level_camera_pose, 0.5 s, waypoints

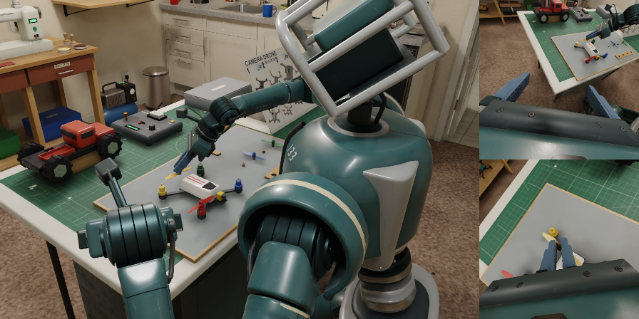R -165 568 979, -61 79 -6, -11 0 99, 11. L -167 405 501, -27 58 76, 94 1 33, 110. Base. Camera 674, 0 48 87, 100 -1 0
R459642495439579494489500599011 L458601375473558576594501533110 B500500500

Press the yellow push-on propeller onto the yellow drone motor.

R456645491440578485476500597000
